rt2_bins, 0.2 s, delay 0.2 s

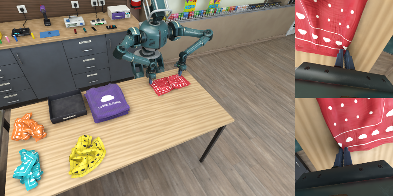R 338 -164 15, 5 -1 -100, 100 0 5, 4. L 334 163 16, 6 0 -100, -100 1 -6, 6. Base. Camera 1435 -786 1102, -61 34 -72, 43 90 6

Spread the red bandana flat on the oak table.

0 133 128 143 128 132 128 255 133 128 143 128 132 128 255 128 128 128
